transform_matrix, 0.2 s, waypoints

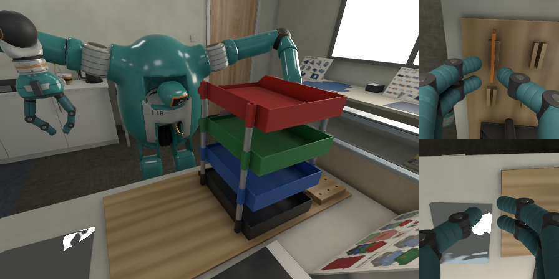R 334 -328 280, -1 6 -100, -14 99 6, 15, tips 0 -17 145, 12 16 146, -12 16 146. L 277 476 84, -8 -2 -100, 99 11 -8, 16, tips 0 17 146, 12 -16 147, -12 -16 147. Base. Camera 947 -125 516, -83 32 -46, 35 94 2
right matrix: -0.990 -0.137 -0.010 0.334 -0.138 0.989 0.061 -0.328 0.002 0.062 -0.998 0.280; gripper: 0.015; thumb: 0.000 -0.017 0.145; index: 0.012 0.016 0.146; middle: -0.012 0.016 0.146
left matrix: -0.106 0.991 -0.078 0.277 0.994 0.105 -0.018 0.476 -0.009 -0.080 -0.997 0.084; gripper: 0.016; thumb: 0.000 0.017 0.146; index: 0.012 -0.016 0.147; middle: -0.012 -0.016 0.147
base: 0.000 0.000 0.000

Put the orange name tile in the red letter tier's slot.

right thumb: 0.000 -0.016 0.145; middle: -0.012 0.017 0.146
left matrix: -0.135 0.988 -0.081 0.277 0.991 0.133 -0.024 0.477 -0.013 -0.083 -0.996 0.071; gripper: 0.015; index: 0.012 -0.015 0.147; middle: -0.012 -0.015 0.147
